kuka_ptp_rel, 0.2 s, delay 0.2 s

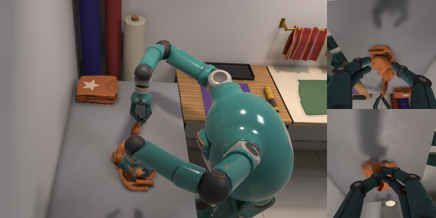R joints 106 67 -59 117 104 -89 -99, 438 -115 178, 2 18 -98, -99 10 0, 0, tips 0 1 143, 12 10 143, -12 7 149. L joints 147 84 -117 111 -49 66 35, 452 194 200, -4 -34 -94, 99 -11 0, 46, tips 0 32 146, 12 -31 146, -12 -31 146. Torso joints 407. Base. Camera 484 1099 1290, -9 -76 -65, -100 5 9

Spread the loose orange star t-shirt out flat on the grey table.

R: PTP_REL {A1 2.40, A2 0.68, A3 1.99, A4 0.98, A5 -0.37, A6 -0.43, A7 2.33}
L: PTP_REL {A1 -0.44, A2 0.82, A3 0.38, A4 -0.79, A5 1.09, A6 0.43, A7 -1.50}
L: GRIP(46.5)
